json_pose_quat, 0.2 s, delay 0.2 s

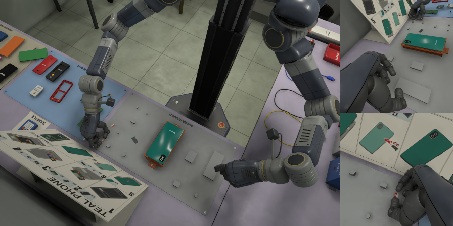R 581 -206 -4, 0 39 -92, 100 2 1, 6, tips 18 32 106, 18 62 108, 6 43 74, -10 41 66, -21 39 59. L 460 252 117, -29 -29 -91, -71 71 0, 17, tips 17 -24 106, 17 -69 108, 6 -43 74, -10 -41 66, -21 -39 59. Base. Camera 774 166 880, -44 -21 -87, -50 86 5
{"right": {"position": [0.581, -0.206, -0.004], "rotation": [0.140, -0.687, -0.699, -0.143], "gripper": 0.006, "thumb": [0.018, 0.032, 0.106], "index": [0.018, 0.062, 0.108], "middle": [0.006, 0.043, 0.074], "ring": [-0.010, 0.041, 0.066], "little": [-0.021, 0.039, 0.059]}, "left": {"position": [0.460, 0.252, 0.117], "rotation": [0.192, 0.373, -0.904, 0.081], "gripper": 0.017, "thumb": [0.017, -0.024, 0.106], "index": [0.017, -0.069, 0.108], "middle": [0.006, -0.043, 0.074], "ring": [-0.010, -0.041, 0.066], "little": [-0.021, -0.039, 0.059]}, "base": [0.000, 0.000, 0.000]}

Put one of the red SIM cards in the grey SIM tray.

{"right": {"position": [0.580, -0.207, -0.006], "rotation": [0.140, -0.687, -0.698, -0.142], "gripper": 0.000, "thumb": [0.018, 0.036, 0.106], "index": [0.019, 0.057, 0.108], "little": [-0.021, 0.040, 0.059]}, "left": {"position": [0.461, 0.252, 0.117]}}
